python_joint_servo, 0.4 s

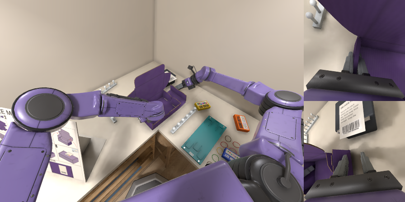R joints 94 68 70 78 118 56 -41, 611 -376 52, 42 52 -74, 36 -85 -39, 39. L joints 111 -12 57 89 61 84 100, 479 -75 27, 49 22 -85, 39 -92 -1, 13. Torso joints 681. Base. Head -18 50. Camera 121 -24 592, 61 -20 -77, -31 -95 0
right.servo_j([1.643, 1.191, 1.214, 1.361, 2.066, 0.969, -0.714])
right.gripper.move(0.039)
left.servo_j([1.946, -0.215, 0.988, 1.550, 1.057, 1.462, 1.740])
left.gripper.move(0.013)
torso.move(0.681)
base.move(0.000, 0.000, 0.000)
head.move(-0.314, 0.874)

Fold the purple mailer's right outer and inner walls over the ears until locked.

right.servo_j([1.705, 1.236, 1.212, 1.527, 2.034, 0.955, -0.549])
right.gripper.move(0.040)
left.servo_j([1.943, -0.257, 0.952, 1.535, 1.022, 1.473, 1.770])
left.gripper.move(0.007)
head.move(-0.315, 0.875)
